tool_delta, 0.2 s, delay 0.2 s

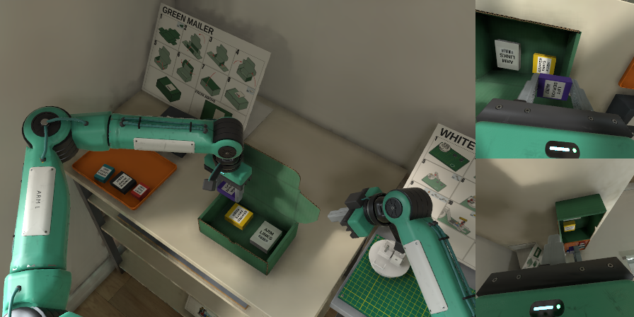R 224 925 559, -51 78 36, -59 0 -81, 0. L -27 969 663, -1 100 1, -81 -2 59, 55. Base. Camera 1896, 0 78 62, 100 0 0

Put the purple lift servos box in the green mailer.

R500500500 L497472532500500499490 B500500500
